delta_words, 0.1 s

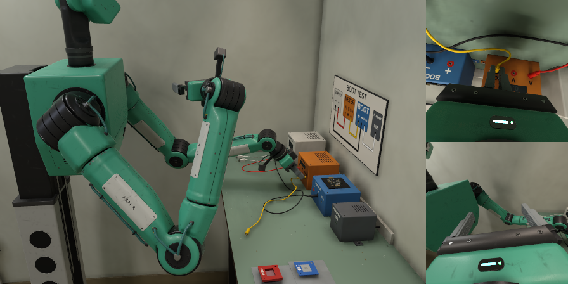R -51 211 1038, -37 7 93, 93 1 37, 110. L 341 655 1376, 67 74 4, -5 0 100, 9. Base. Camera 1530, -1 34 94, 100 2 0

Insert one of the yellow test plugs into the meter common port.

R right 0 tipaway 0 L down 1 away 1 tipaway 0 open 18
